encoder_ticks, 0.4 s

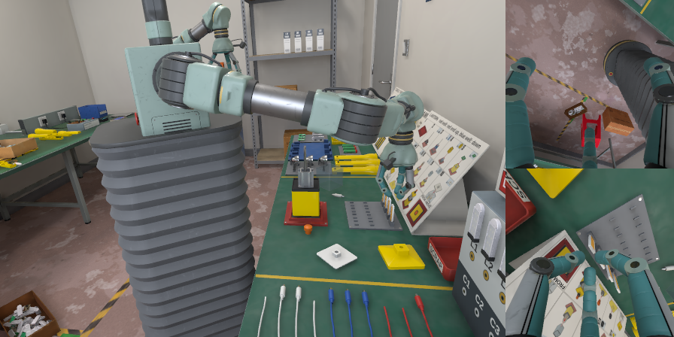R joints 73 38 -82 74 -134 101 94, 581 -287 115, 0 -1 -100, 0 100 -1, 17, tips 0 -16 147, 14 8 147, -14 8 147. L joints 150 82 -116 116 -136 159 -92, 304 450 432, 0 0 -100, 50 -87 0, 142, tips 0 82 147, 71 -41 147, -71 -41 147. Torso joints 430. Base. Camera -35 -911 532, 28 89 -37, 94 -33 -8
2878,2484,1117,2884,528,3194,3115,17,0,-16,147,14,8,147,-14,8,147,3757,2985,731,3368,496,3852,1003,142,0,82,147,71,-41,147,-71,-41,147,430,0,0,2048

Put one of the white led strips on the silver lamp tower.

2831,2466,1125,2846,526,3142,3113,17,0,-16,147,15,9,147,-14,9,147,3758,2985,731,3369,496,3852,1003,142,0,82,147,71,-41,147,-71,-41,147,430,0,0,2048
